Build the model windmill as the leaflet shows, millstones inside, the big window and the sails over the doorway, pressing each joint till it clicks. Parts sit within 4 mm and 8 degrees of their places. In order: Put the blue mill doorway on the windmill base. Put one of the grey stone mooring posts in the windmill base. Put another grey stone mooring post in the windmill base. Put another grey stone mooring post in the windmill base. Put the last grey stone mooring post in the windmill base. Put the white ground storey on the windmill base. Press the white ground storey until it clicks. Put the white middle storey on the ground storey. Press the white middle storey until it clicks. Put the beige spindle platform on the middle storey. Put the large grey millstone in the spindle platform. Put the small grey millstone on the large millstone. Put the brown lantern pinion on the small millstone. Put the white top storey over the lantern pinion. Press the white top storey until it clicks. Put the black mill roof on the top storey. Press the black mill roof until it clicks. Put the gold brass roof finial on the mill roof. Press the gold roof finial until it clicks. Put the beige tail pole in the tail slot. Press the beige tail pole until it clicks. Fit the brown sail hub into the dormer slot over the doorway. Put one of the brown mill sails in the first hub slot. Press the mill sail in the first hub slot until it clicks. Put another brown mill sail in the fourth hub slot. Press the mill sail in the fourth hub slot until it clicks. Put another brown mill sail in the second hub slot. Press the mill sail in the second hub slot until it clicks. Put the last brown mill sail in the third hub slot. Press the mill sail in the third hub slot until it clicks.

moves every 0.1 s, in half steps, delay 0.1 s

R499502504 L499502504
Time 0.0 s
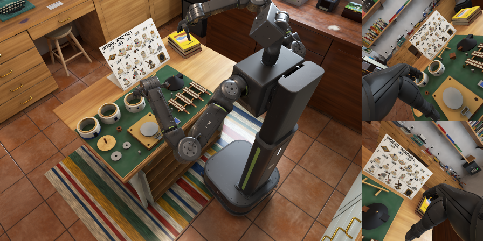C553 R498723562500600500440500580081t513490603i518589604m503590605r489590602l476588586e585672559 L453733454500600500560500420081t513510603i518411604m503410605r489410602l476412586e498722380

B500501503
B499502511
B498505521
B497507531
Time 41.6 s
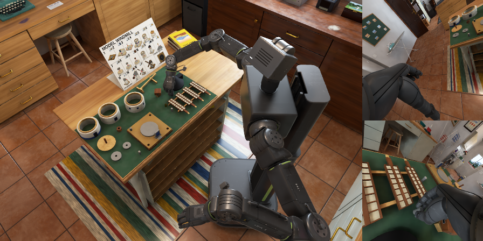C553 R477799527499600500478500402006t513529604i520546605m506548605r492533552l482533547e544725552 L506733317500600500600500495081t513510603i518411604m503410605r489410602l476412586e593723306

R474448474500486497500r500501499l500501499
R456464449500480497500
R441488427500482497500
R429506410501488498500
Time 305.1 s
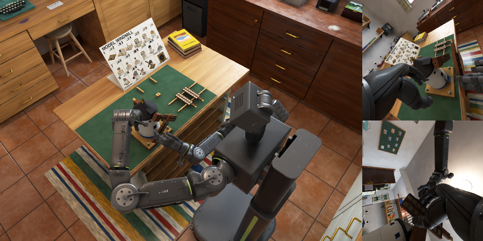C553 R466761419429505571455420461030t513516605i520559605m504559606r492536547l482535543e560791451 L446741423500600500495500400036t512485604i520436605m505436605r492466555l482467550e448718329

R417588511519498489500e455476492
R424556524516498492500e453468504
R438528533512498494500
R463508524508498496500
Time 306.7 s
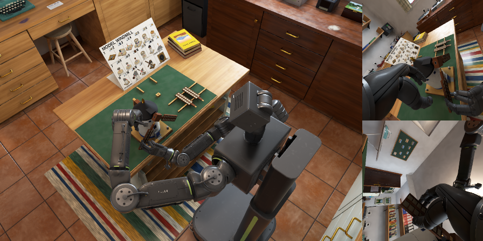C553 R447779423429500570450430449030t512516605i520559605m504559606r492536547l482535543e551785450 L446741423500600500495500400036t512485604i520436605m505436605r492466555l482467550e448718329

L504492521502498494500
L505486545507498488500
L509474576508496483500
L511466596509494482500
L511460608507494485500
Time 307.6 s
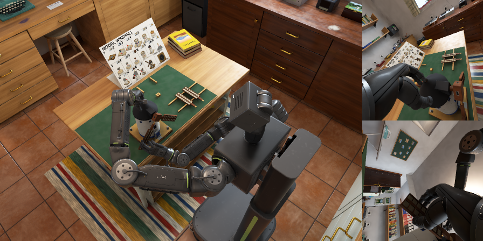C553 R447779423429500570450430449030t512516605i520559605m504559606r492536547l482535543e551785450 L447733446513599505499506400036t512485604i520436605m505436605r492466555l482467550e447714353

L504546547490494523500
L503558518493496518500
L503558505
L504548501
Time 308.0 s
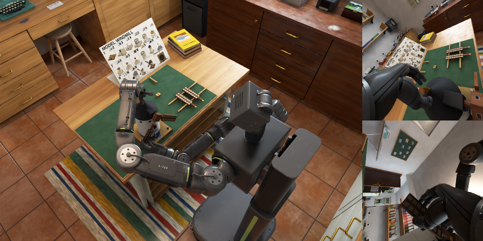C553 R447779423429500570450430449030t512516605i520559605m504559606r492536547l482535543e551786450 L448739459502600500503500400036t512485604i520436605m505436605r492466555l482467550e449712363

L503536500
L503526500
L503522500
L501520498
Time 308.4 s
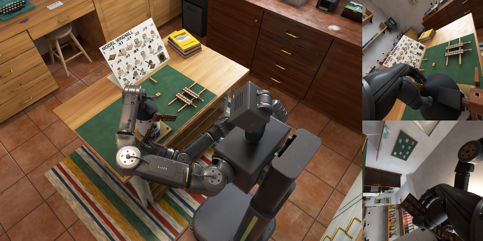C553 R447779423429500570450430449030t512516605i520559605m504559606r492536547l482535543e551785450 L448746460500600501503501400037t512485604i520436605m505435605r492466555l482467550e448715363

Lt501499501
L501516498m501504501
Lm501505501
Li500502500m500506501
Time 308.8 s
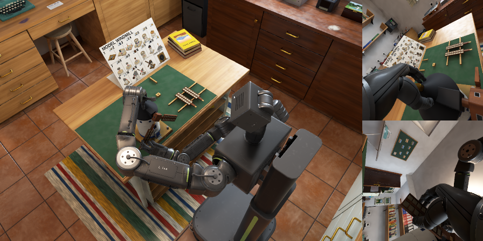C553 R448779423429500570450430449030t512516605i520559605m504559606r492536547l482535543e551785450 L448746460499600502503502400041t512488605i520435605m506433605r492466555l482467550e448715363

Lt501496500m500507501
Lt501495500
Rt501525493m501487494 Lm500508501
Lt502494500m500509500
hold
Lt502493499m500510499
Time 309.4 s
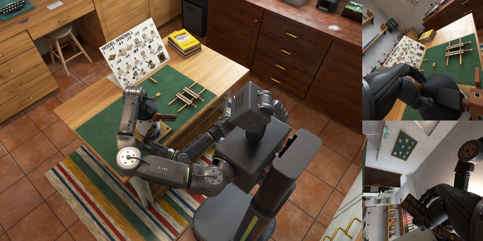C553 R448779423429500570450430449030t512516605i520559605m506559605r492536547l482535543e550785450 L448746460499600502503502400041t512488605i520436605m505433606r492466555l482467550e448715363

Lt502492499i499502501
R500500503 Lm500511499
R499500507498500499500 Lt502491499
R498502509497500498500 Lm500512499
Lt502491499i500503499m500512498
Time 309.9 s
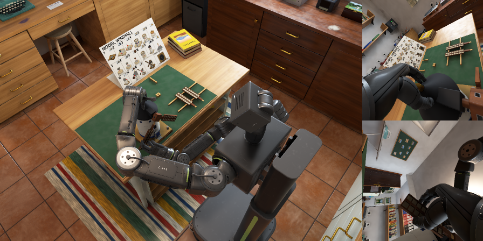C553 R447779423429500570450430449030t512516605i520559605m506559605r492536547l482535543e551785450 L448746460499600502503502400040t512487605i520436606m505433606r492466555l482467550e448715363

Lt502490499m500513498
R500500503
Lt502489499m500514498
Rt503525493i499488497m499487495 Lm500514497
Lt502488498
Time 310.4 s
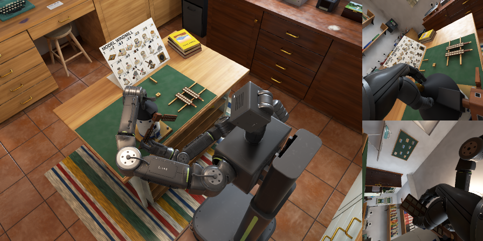C553 R447779424429501570450429450030t512516605i520559605m506559605r492536547l482535543e551785450 L448746460499600502503502400040t512487605i520436605m506434606r492466555l482467550e448715363

Lm499515497
Lt502487498
Lm499516496
hold
Lt503486498m500517496
hold
Lt503485498m500518496
hold
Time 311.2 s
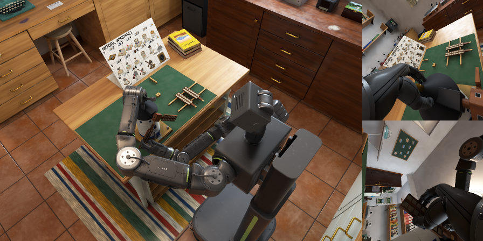C553 R447779424429501570450429450030t512516605i521559605m506559605r492536547l482535543e551785451 L448746460499600502503502400040t512487604i520437605m505434606r492466555l482467550e448715363

R500500500 Lt503484498m499519495
hold
Lt503483498
Rt504525493 Lm500520495
hold
Lt503482497m500521494
hold
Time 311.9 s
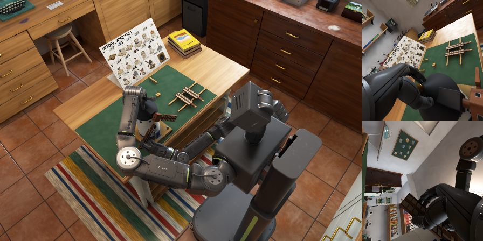C553 R447779424429501570450429450030t514516605i521559605m506559605r492536547l482535543e551785450 L448746460499600502503502400040t513487605i520436605m506434606r492466555l482467550e448715363

R502498501497500500500 Li499502499m499522493
R503496500494502498500 Lt503481497
R503496500494502498500t501525493m499488496 Lm499523493
R503496500494502498500
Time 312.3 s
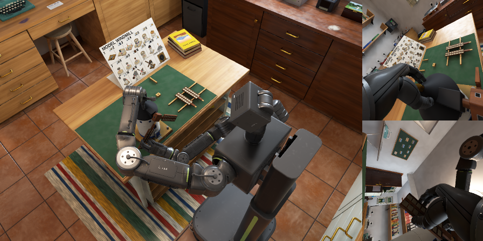C553 R447779424429503570449429452030t515516605i521559605m506558605r492536547l482535543e551786450 L448746460499600502503502400040t513487605i520436605m505434606r492466555l482467550e448715363

Lt503480496i500502500
Lm499524492
hold
Lt503479496m499525492
hold
Rt500525493 Li500502500m499526491
